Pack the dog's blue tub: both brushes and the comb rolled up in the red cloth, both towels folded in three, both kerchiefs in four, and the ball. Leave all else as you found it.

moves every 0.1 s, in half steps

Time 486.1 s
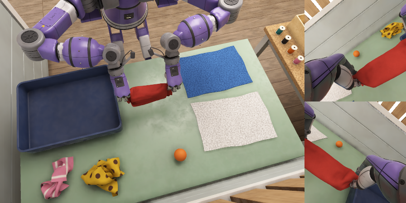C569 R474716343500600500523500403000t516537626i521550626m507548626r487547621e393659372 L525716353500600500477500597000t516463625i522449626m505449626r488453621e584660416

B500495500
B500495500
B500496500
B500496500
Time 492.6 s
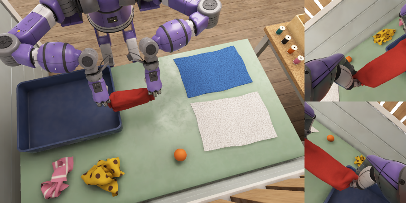C569 R452716337500600500523500403000t516537626i521550626m507548626r487547621e371659366 L502716347500600500477500597000t516464625i522449626m505449626r488453621e563660410

B500495500
B500495500
B500494500
B501494500
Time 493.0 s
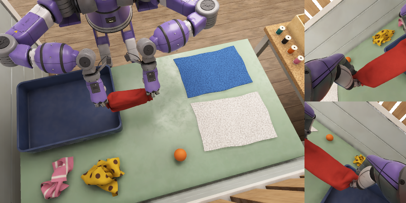C569 R450716336500600500523500403000t516537626i521550626m507548626r487547621e368659366 L500716347500600500477500597000t516464625i522449626m505449626r488453621e560660409

B501495500
B500495500
B500495500
B500495500
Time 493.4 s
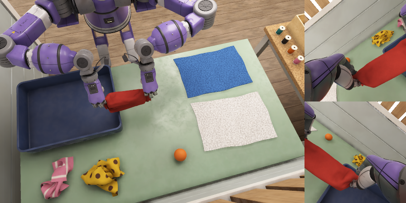C569 R447716336500600500523500403000t516537626i521550626m507548626r487547621e366659365 L498716346500600500477500597000t516464625i522449626m505449626r488453621e558660409

B500495500
B500495500
B500495500
B500496500
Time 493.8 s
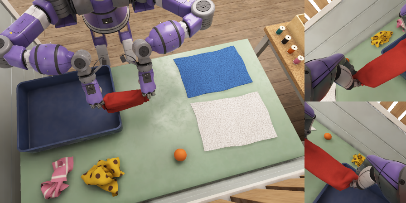C569 R445716335500600500523500403000t516537626i521550626m507548626r487547621e364659365 L496716345500600500477500597000t516464625i522449626m505449626r488453621e556660408

B500496500
B500496500
B500496500
hold
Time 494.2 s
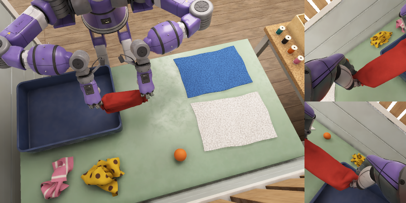C569 R444716335500600500523500403000t516537626i521550626m507548626r487547621e362659364 L494716345500600500477500597000t516464625i522449626m505449626r488453621e554660408

B500498500
B500498500
B500498500
B500498500
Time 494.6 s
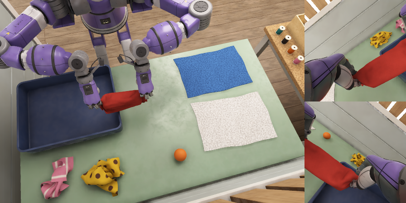C569 R443716334500600500523500403000t516537626i521550626m507548626r487547621e362659364 L493716345500600500477500597000t516464625i522449626m505449626r488453621e553660408

hold
hold
hold
hold
B500499500
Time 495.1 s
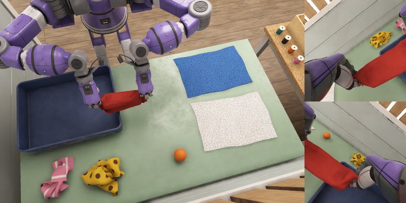C569 R443716334500600500523500403000t516537626i521550626m507548626r487547621e361659364 L493716345500600500477500597000t516464625i522449626m505449626r488453621e553660408

B500498500
hold
B500498500
B500497500
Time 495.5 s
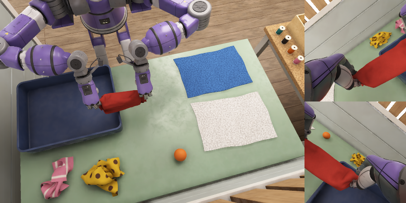C569 R442716334500600500523500403000t516537626i521550626m507548626r487547621e361659364 L493716345500600500477500597000t516464625i522449626m505449626r488453621e552660407

B500497500
B500497500
B500496500
B500496500
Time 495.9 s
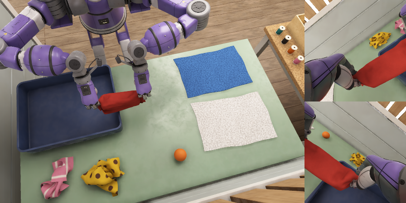C569 R441716334500600500523500403000t516537626i521550626m507548626r487547621e359659363 L491716344500600500477500597000t516464625i522449626m505449626r488453621e551660407

B501496500
B501495500
B500495500
B500495500
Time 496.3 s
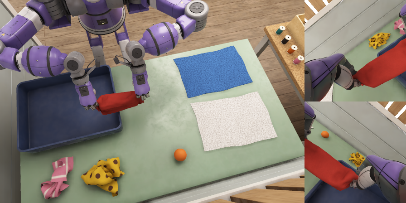C569 R439716333500600500523500403000t516537626i521550626m507548626r487547621e357659363 L489716343500600500477500597000t516463625i522449626m505449626r488453621e549660406

B500495500
B500495500
B500495500
B500495500
